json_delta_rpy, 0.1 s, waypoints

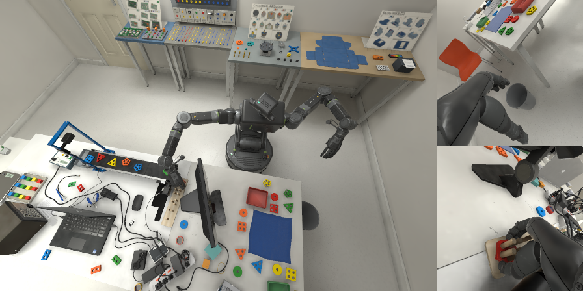R 580 -517 25, 0 0 -100, 80 60 0, 45, tips 15 17 124, 24 76 125, 7 77 125, -10 43 56, -22 42 51. L 247 471 73, 1 0 -100, -91 42 0, 96, tips 15 12 123, 21 -106 124, 4 -106 125, -13 -107 122, -28 -104 102. Base. Camera 859 -186 1163, -46 -8 -88, -11 99 -3

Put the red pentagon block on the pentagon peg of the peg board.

{"right": {"position": {"x": 0.0, "y": 0.0, "z": 0.2}, "rotation": {"roll": -0.2, "pitch": -0.1, "yaw": 0.2}, "grip": 0.32, "thumb": {"thumb_x": 0.0, "thumb_y": 0.9, "thumb_z": 0.0}, "middle": {"middle_x": 0.0, "middle_y": -0.5, "middle_z": 0.0}, "ring": {"ring_x": -0.1, "ring_y": 0.3, "ring_z": 0.0}, "little": {"little_x": 0.4, "little_y": 0.0, "little_z": -0.1}}, "left": {"position": {"x": 0.5, "y": -0.1, "z": -0.1}, "rotation": {"roll": 0.0, "pitch": 0.1, "yaw": 0.1}}}
